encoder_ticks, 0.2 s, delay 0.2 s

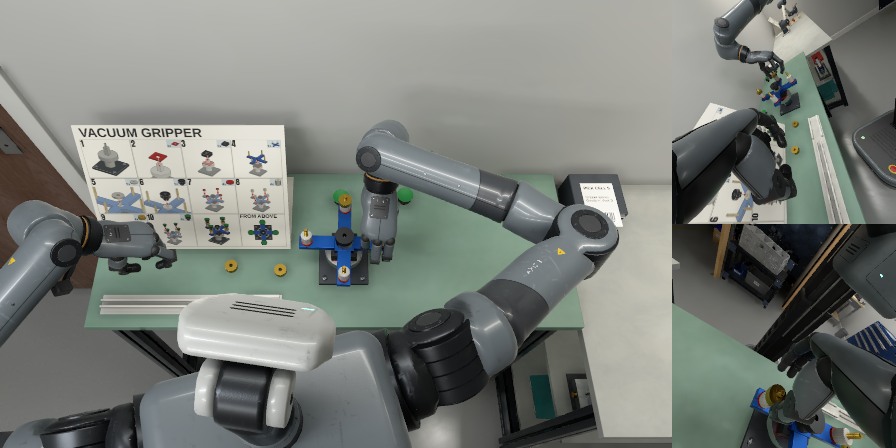R joints 36 76 -42 121 114 -99 -106, 377 -255 151, 2 -1 -100, -93 37 -2, 46, tips 11 12 124, 26 74 125, 6 75 125, -13 40 66. L joints 15 76 -15 133 102 -69 -37, 417 185 208, -1 0 -100, -9 100 0, 13, tips 17 -26 108, 26 -67 109, 6 -44 75, -13 -41 66. Torso joints 748. Camera -40 -46 1141, 43 -12 -89, -26 -97 0
2457,2917,1568,3427,3340,924,839,46,11,12,124,26,74,125,6,75,125,-13,40,66,2219,2909,1881,3565,3211,1261,1631,13,17,-26,108,26,-67,109,6,-44,75,-13,-41,66,748

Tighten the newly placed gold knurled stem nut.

2428,2961,1583,3436,3354,927,805,39,18,20,124,26,75,125,6,75,125,-13,40,66,2217,2910,1883,3565,3212,1262,1630,13,17,-26,108,26,-67,109,6,-43,74,-13,-41,66,748
